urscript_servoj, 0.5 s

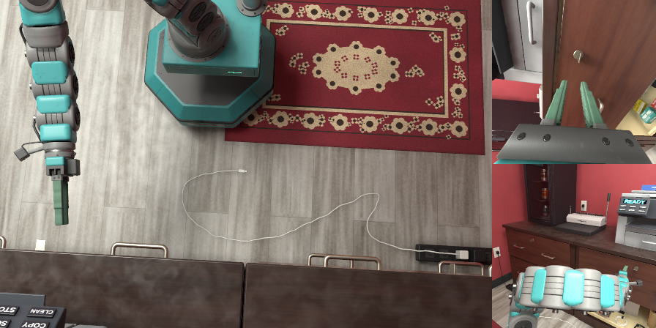R joints 40 6 25 33 -81 -11 -89, 621 -252 683, 99 12 -9, -8 -10 -99, 26. Torso joints 177. Camera 663 168 1780, -17 -1 -99, -6 100 0
servoj([0.7064, 0.1037, 0.4419, 0.5776, -1.4149, -0.2007, -1.5539])
rq_move(171)
set_torso([0.177])

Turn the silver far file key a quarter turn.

servoj([0.5386, 0.0341, 0.2992, 0.5753, -1.5676, -0.1506, -1.2725])
